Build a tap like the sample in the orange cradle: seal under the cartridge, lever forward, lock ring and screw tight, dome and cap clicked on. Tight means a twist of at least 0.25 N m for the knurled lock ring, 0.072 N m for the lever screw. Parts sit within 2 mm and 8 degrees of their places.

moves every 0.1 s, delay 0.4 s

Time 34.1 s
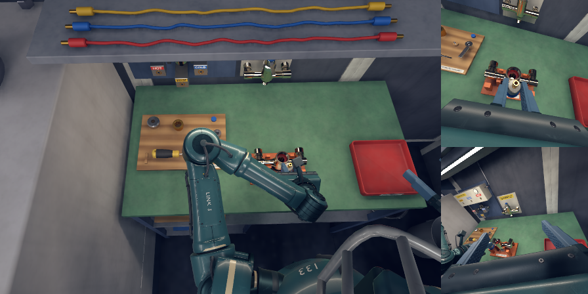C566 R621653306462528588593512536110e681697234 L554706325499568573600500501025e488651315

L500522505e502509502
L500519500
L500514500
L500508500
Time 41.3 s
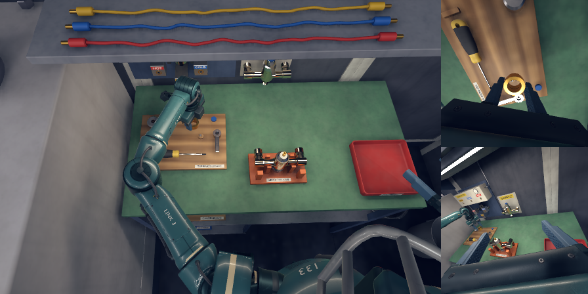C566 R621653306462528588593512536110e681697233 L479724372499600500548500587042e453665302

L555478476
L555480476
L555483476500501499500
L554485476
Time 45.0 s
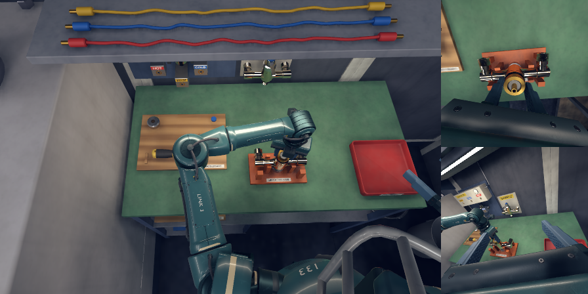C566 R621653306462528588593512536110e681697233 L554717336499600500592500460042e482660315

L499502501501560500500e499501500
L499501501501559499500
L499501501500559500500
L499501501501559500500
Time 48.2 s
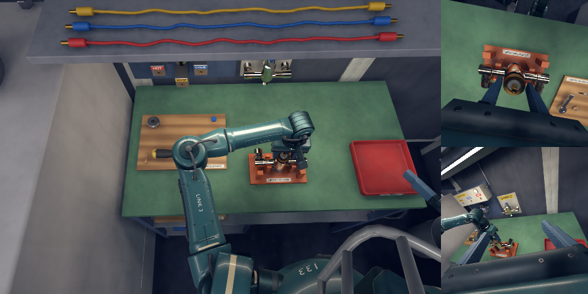C566 R621653306462528588593512536110e682697234 L554717336500600500400500495049e481662315

L499500501500445500500
L499500501500445500500e500497500
L500500500500445500500
L500500500500445500500
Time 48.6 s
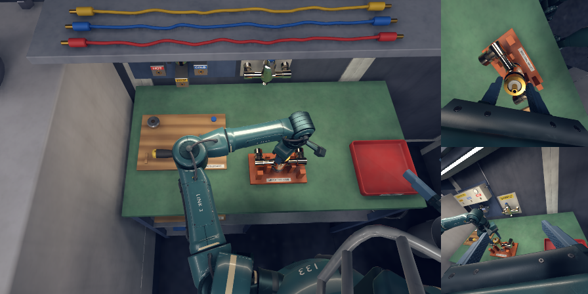C566 R621653306462528588593512536110e682697234 L554717336500600501436500423049e481662315

L500500500499445500500
L500500500499445500500e501497500
L500500500500445500500
L500500500500445500500
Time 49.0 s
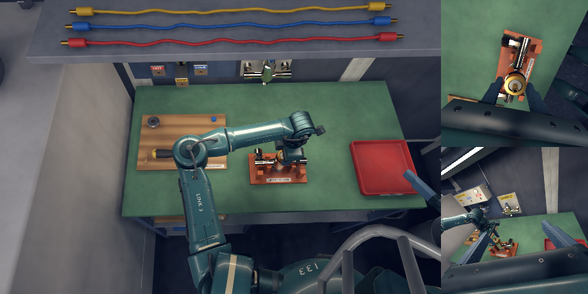C566 R621653306462528588593512536110e681697233 L554717336500600501514501401049e482661315

L499500499500446500500
L499500500500445500500
L500500500500445500500e501496500
L500500500500444500500
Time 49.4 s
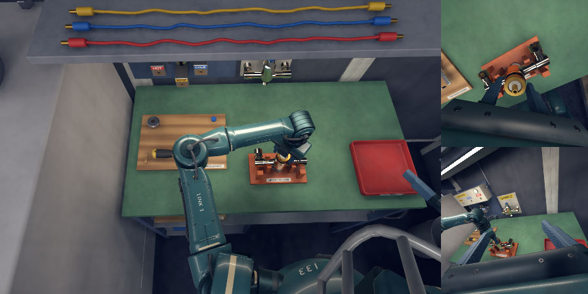C566 R621653306462528588593512536110e681697233 L554717336500600500583500444049e482661315

L501499500500445500500
L500500499499446500500
L500500499499446500500
L500500500499445500500e501496500
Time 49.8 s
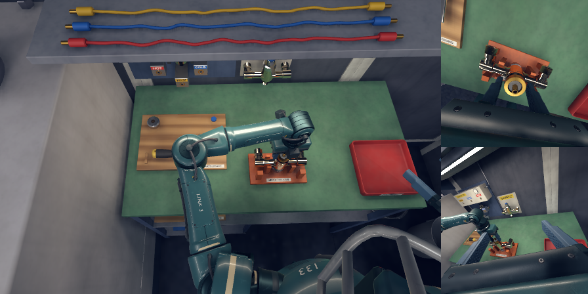C566 R621653306462528588593512536110e681697233 L554717336500600500597500523049e481660315

L500500500500448500460
L500500500500468500460
L500500500500489500460
L500500500500498500490
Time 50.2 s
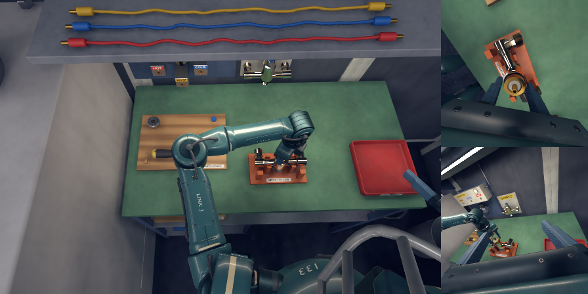C566 R621653306462528588593512536110e681697233 L554717336500600500549500587049e481659315

L500500500500504500490
L500500500500523500490
L500500500500544500500
L500500500500554500500
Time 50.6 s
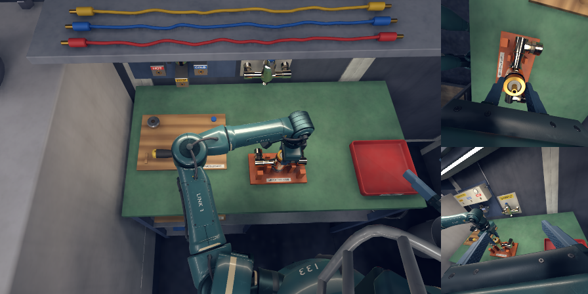C566 R621653306462528588593512536110e681697233 L554717336500600500502500600042e481658315

L500500500500555500500
L500500500501556500500
L500500500501555500500e501498500
L499500500500554500500
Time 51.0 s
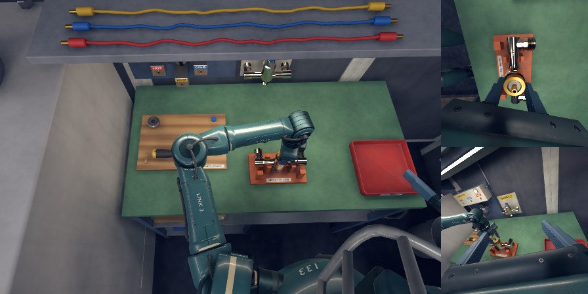C566 R621653306462528588593512536110e681697233 L554717336500600499535500594042e481659315

L499500501500555500500
L499500501500555500500
L499500501501556500500
L499500500501555499500
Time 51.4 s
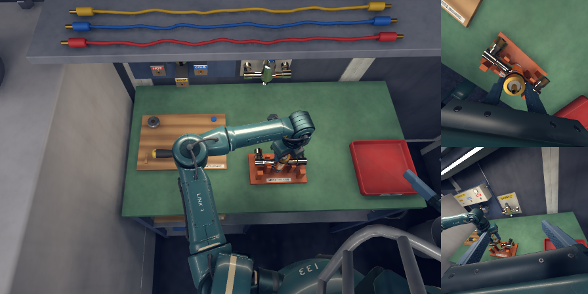C566 R621653306462528588593512536110e681697233 L554717336500600500593500537042e482659315

L499500500500556500500
L499500500500555500500
L499500501500554500500
L499500501500555500500
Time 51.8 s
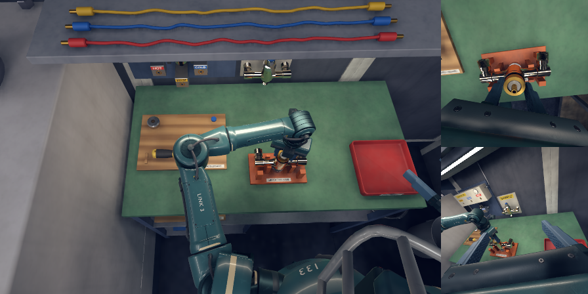C566 R621653306462528588593512536110e681697233 L554717336499600500590501457042e482660315

L499500501500556500500e500500500
L499500501501556500500
L499500501501555500500
L499500501500555500500
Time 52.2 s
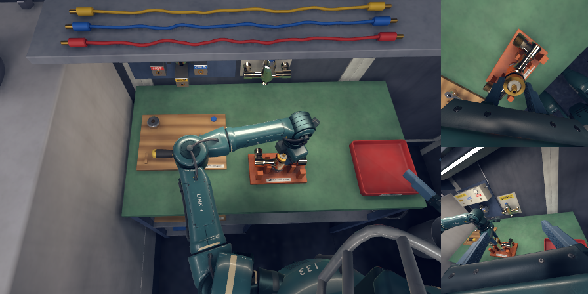C566 R621653306462528588593512536110e681697233 L554717336500600500529500404042e482662315

L499500501501555500500
L499500501501556500500
L499500501501555500500
L499500501500554499500e500498500
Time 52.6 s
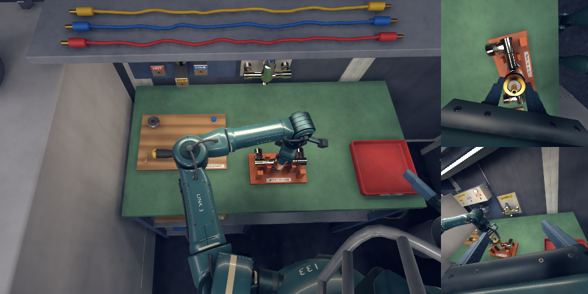C566 R621653306462528588593512536110e681697233 L554717336500600500449500414042e482662315

L500500501500556499500
L500500501501556499500
L500500501501555499500
L500500501500555500500
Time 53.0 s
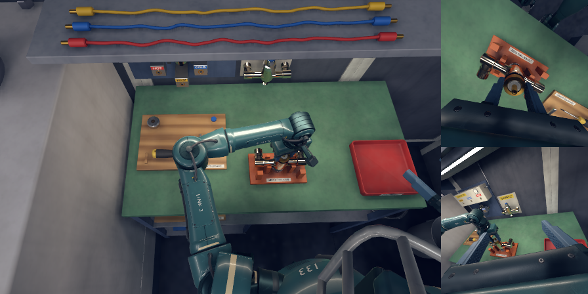C566 R621653306462528588593512536110e681697233 L554717336500600500402500480042e481663315

L500500501500551500500
L500500501500532499500
L500500500500511499500
hold
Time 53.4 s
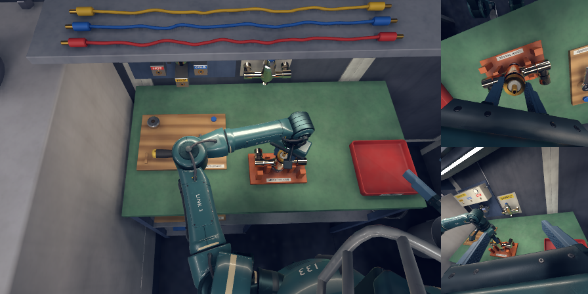C566 R621653306462528588593512536110e681697233 L554718336500600500420500560042e481663315

L500500500500500500500
L500500500500500500514
L500500500500500500507
hold
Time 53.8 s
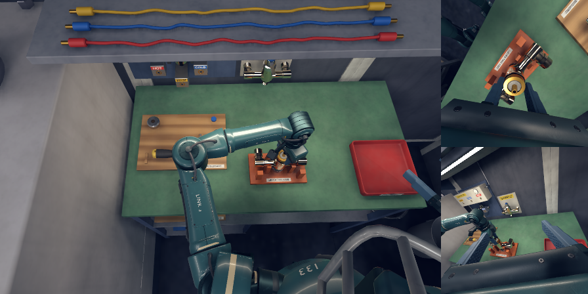C566 R621653306462528588593512536110e681697233 L554718336500600500457500590042e481664315

hold
L500500500500496500500
L500500500500477500500
L500500500500456500500
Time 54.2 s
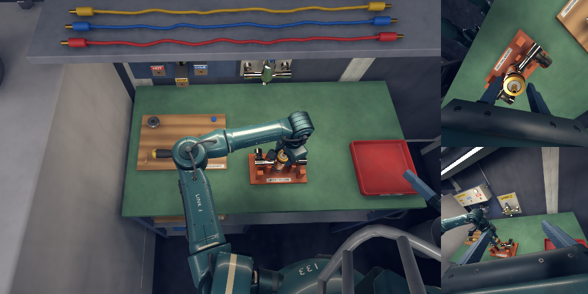C566 R621653306462528588593512536110e681697233 L554718336500600500458500591053e481664315

L500500500500447500500e501495500
L500500500500445500500
L501500500500445500500
L501500501499445500500
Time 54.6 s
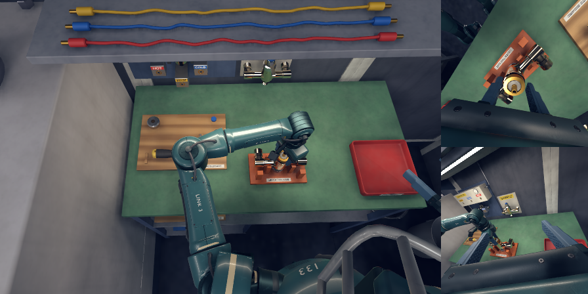C566 R621653306462528588593512536110e681697233 L554718336500600500445500583049e481664315

L500500501499445500500
L500500500500444500500
L500500500500445500500
L500500500500445500500
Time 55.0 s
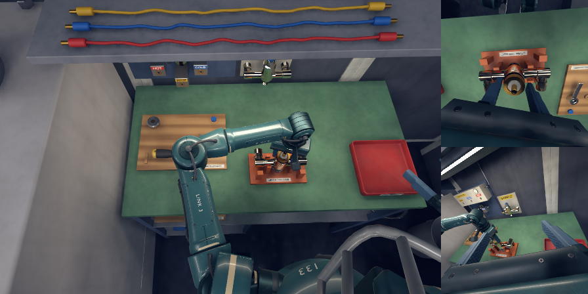C566 R621653306462528588593512536110e682697234 L554718336500600501401500517049e481663315

L500500500500445500500
L500500500500445500500e500497500
L500500500500445500500
L500500500500444500500
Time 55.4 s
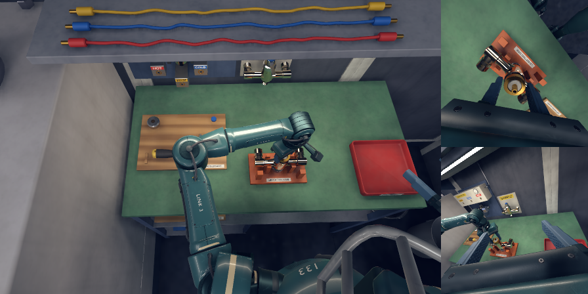C566 R621653306462528588593512536110e682697234 L554718336500600500421500438049e481663315

L500500501500444500500
L499500501500445500500
L499500500500445500500e501495500
L500500499500445500500
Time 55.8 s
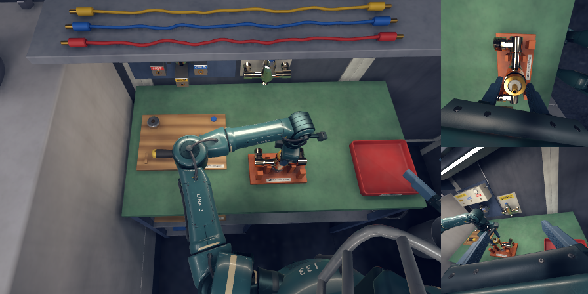C566 R621653306462528588593512536110e681697233 L554718336500600500492500400049e481662315

L500500499499445500500
L500500500499445500500
L500500500500445500500
L500500500500444500500
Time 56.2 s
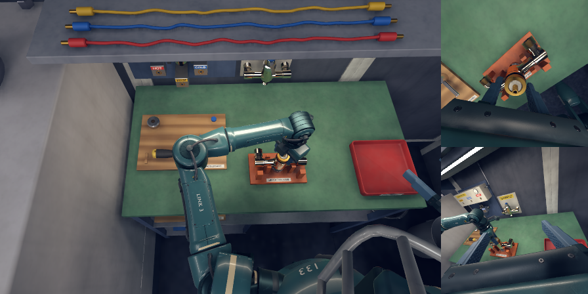C566 R621653306462528588593512536110e681697233 L554718336499600500569501427049e481661315

L500500500500445500500
L500500500500445500500e501496500
L500500500500445500500
L500499500499445500500
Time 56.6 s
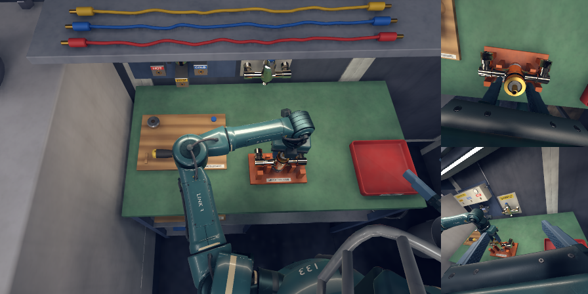C566 R621653306462528588593512536110e681697233 L554718336500600500600500502049e482660315

L500500499499446500500
L500500500500448500460
L500500500500468500460
L500500500500488500460
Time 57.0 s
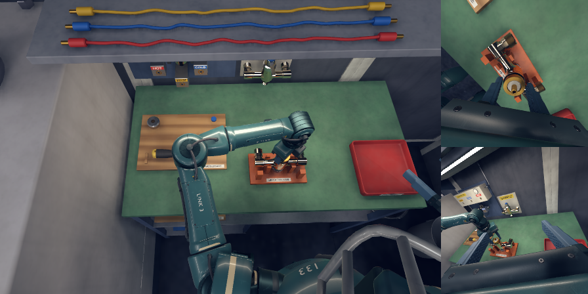C566 R621653306462528588593512536110e681697233 L554718336500600500565500576049e481659315

L500500500500498500490
L500500500500504500490
L500500500500524500490e501498500
L500500500500544500500
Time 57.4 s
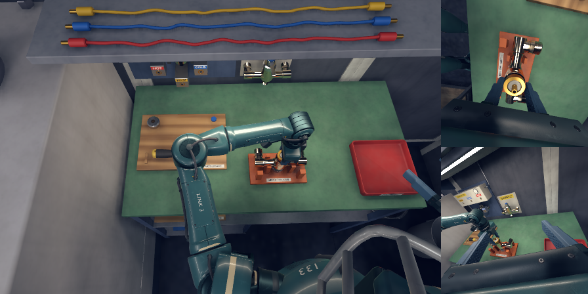C566 R621653306462528588593512536110e681697233 L554718336500600500503500600042e481659315

L500500500500553500500
L500500500500556500500
L500500500500556500500
L499500500500556500500
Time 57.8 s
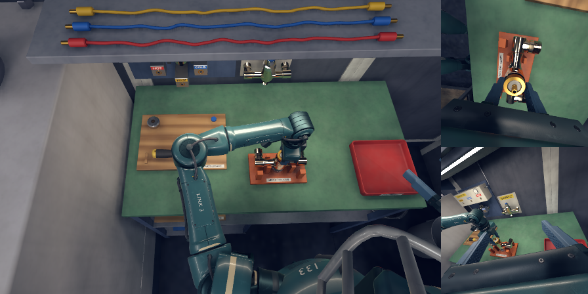C566 R621653306462528588593512536110e681697233 L554718336500600500516500599042e481659315

L499500500501555500500
L499500500501555500500
L499500500500555500500e500499500
L499500501500555500500
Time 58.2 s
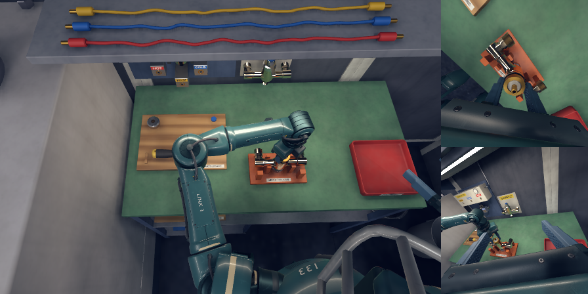C566 R621653306462528588593512536110e681697233 L554718336500600499583500556042e481660315

L499500501501555500500
L499500501501555500500
L499500501500556500500
L499500501500555500500
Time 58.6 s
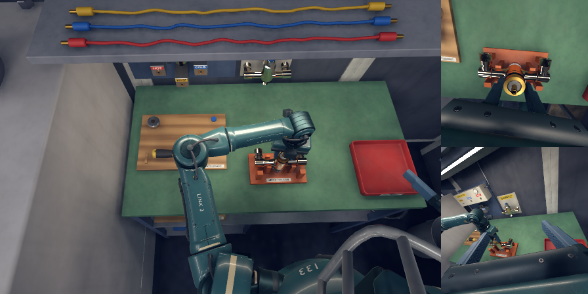C566 R621653306462528588593512536110e681697233 L554718336500600499597500476042e482661315

L499500501501555500500
L499500501501555500500
L499500501501555500500
L499500501501555500500e500499500
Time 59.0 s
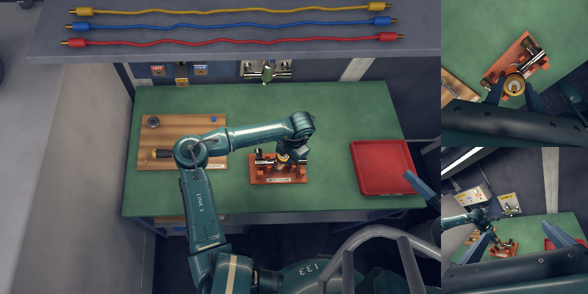C566 R621653306462528588593512536110e681697233 L554718336500600500548500412042e482662315

L499500501501556500500
L499500501501555500500
L499500501501555500500
L499500501501555499500
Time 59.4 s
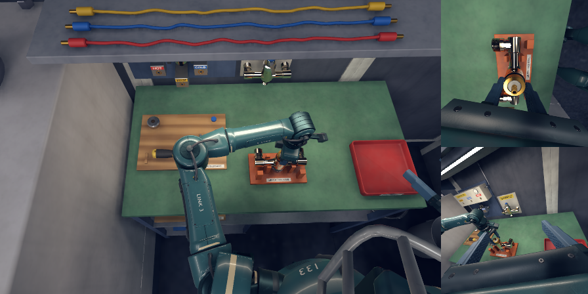C566 R621653306462528588593512536110e681697233 L554718336500600500468500405042e482663315

L499500501500555499500
L500500501500555500500
L500500501501555500500
L500500501501555499500e500499500
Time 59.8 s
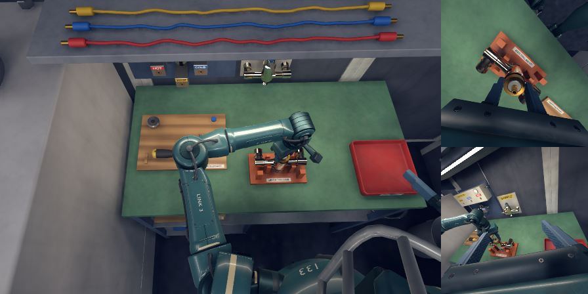C566 R621653306462528588593512536110e681697233 L554718336500600500408500461042e481663315

L500500501500555499500
L500500501500551500500
L500500500500532500500
L500500500500512500500
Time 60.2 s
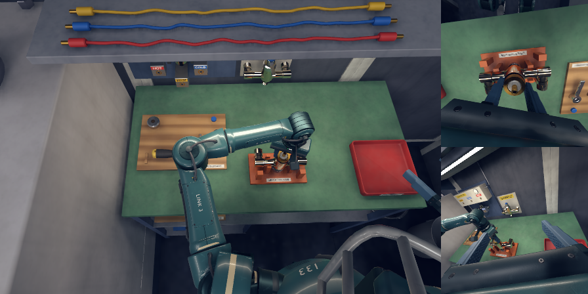C566 R621653306462528588593512536110e681697233 L554718336500600500409500541042e481664315

hold
hold
L500500500500500500514
L500500500500500500507
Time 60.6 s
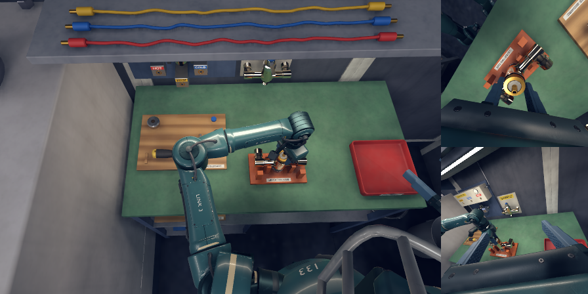C566 R621653306462528588593512536110e681697233 L554718336500600500453500588042e481664315

hold
hold
L500500500500496500500
L500500500500477500500
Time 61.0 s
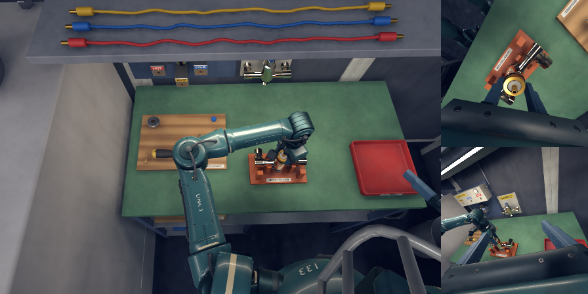C566 R621653306462528588593512536110e681697233 L554718336500600500457500590048e481664315

L500500500500456500500
L500500500500446500500
L500500500500445500500e501495500
L500500501500445500500
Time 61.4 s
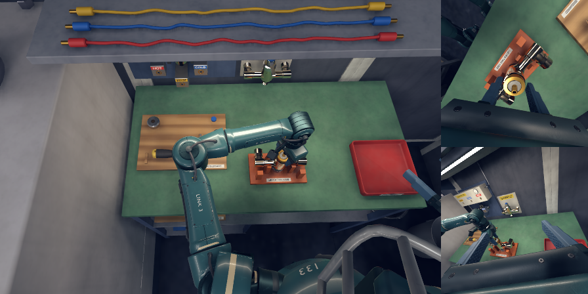C566 R621653306462528588593512536110e681697233 L554718336500600500455500589049e481664315

L501500500500445500500
L501500500500445500500
L500500500500445500500
L500500501500445500500
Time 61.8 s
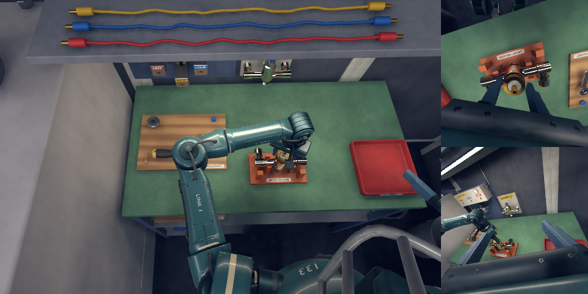C566 R621653306462528588593512536110e681697233 L554718336500600500407500536049e481663315

L500500501500445500500
L500500500500445500500
L499500500500444500500e500497500
L499500500500445500500
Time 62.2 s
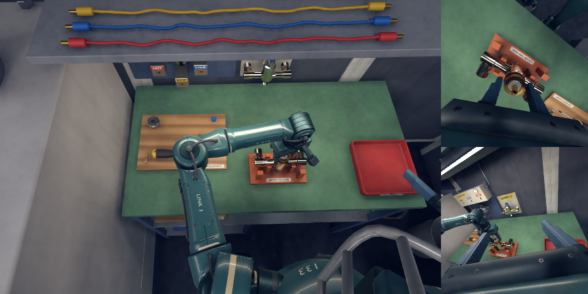C566 R621653306462528588593512536110e681697233 L554718336500600501410500456049e481663315

L500500500500446499500
L500500500500445499500
L500500500500445500500
L500500500499445500500e501496500
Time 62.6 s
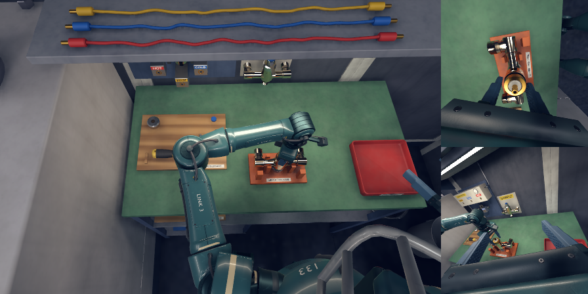C566 R621653306462529588593512536110e681697233 L554718336499600500473500404049e482662315

L500500500499445500500
L500500500500446501500
L500500500500446501500
L500500500500445500500
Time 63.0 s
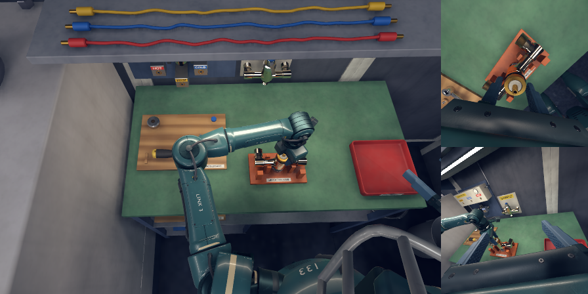C566 R621653306462528588593512536110e681697233 L554718336500600500553500415049e481662315

L499500499500444500500
L499500499500445500500e498495499
L500500500500445500500
L501500500500445500500
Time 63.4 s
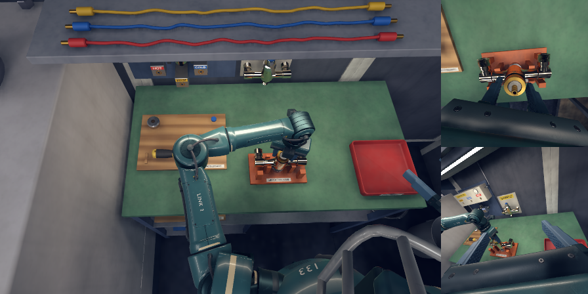C566 R621653306462528588593512536110e681697233 L554718336499600500598501480049e482661315

L500500500499444500500
L500500500499445500500
L500500500500449500460
L500500500500468500460
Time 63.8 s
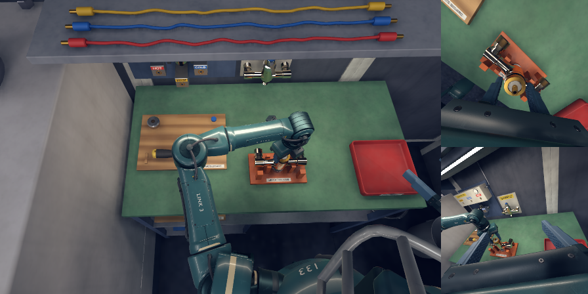C566 R621653306462528588593512536110e681697233 L554718336500600500580500560049e481659315

L500500500500489500460
L500500500500498500490
L500500500500504500490
L500500500500523500490
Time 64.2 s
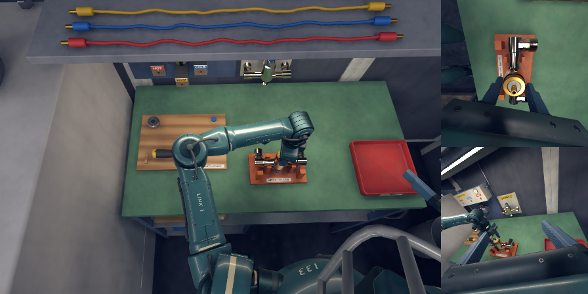C566 R621653306462528588593512536110e681697233 L554718336500600500511500599044e481659315

L500500500500544500500
L500500500500553500500
L500500500500555500500e501498500
L500500500500556500500
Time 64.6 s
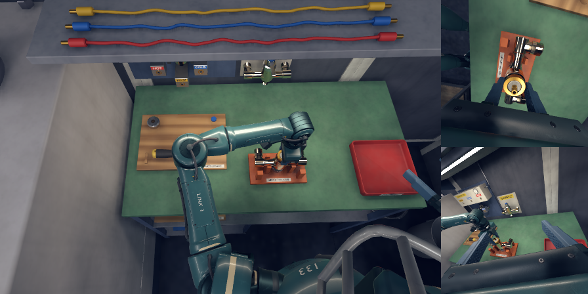C566 R621653306462528588593512536110e681697233 L554718336500600500504500600042e481659315

L500500500500556500500
L499500500500556500500
L499500500501555500500
L499500500501555500500
